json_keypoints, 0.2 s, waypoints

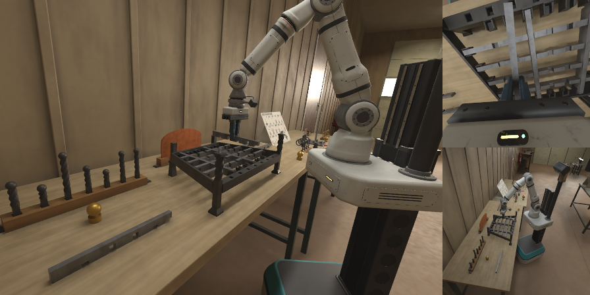R 489 -81 154, 0 0 -100, 70 71 0, 12. Base. Camera 547 759 329, -1 -97 -26, -100 -1 7
{"arm": {"points": [489.2, -80.5, 274.4, 477.7, -92.2, 154.5, 499.9, -69.7, 154.4]}, "base": [0.0, 0.0, 0.000]}

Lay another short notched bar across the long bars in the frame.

{"arm": {"points": [490.9, -69.3, 253.2, 483.4, -77.4, 133.3, 495.6, -61.6, 133.1]}}
